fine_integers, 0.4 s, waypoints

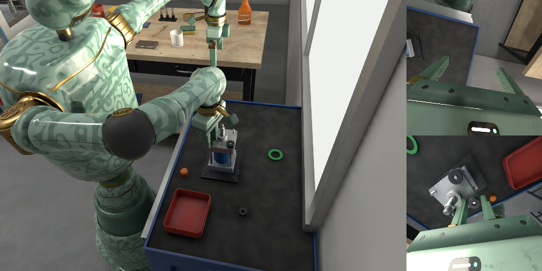R 425 -28 145, 0 0 -100, -32 -95 0, 30. L 376 333 222, 0 0 -100, 0 100 0, 110. Base. Camera 575 -636 795, -19 68 -71, 97 22 -5
42548,-2788,14491,30989,-5124,-18,3042,37622,33288,22225,1,-31407,-2,11000,0,0,0

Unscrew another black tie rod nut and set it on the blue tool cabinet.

42540,-2762,14426,24761,-19311,-38,3041,37623,33282,22223,1,-31411,-6,11000,-2,10,2
